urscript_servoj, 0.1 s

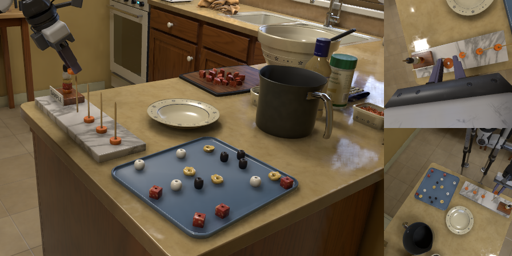R joints -85 88 54 117 87 97 -24, 664 198 150, 47 -7 -88, -13 -99 1, 24. Torso joints 566. Camera 142 -720 466, 66 63 -41, 71 -70 7
servoj([-1.4872, 1.5330, 0.9394, 2.0341, 1.5123, 1.6988, -0.4120])
rq_move(200)
set_torso([0.566])

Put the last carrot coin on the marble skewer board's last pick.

servoj([-1.5093, 1.5239, 0.9389, 2.0106, 1.5160, 1.7020, -0.3640])
rq_move(255)
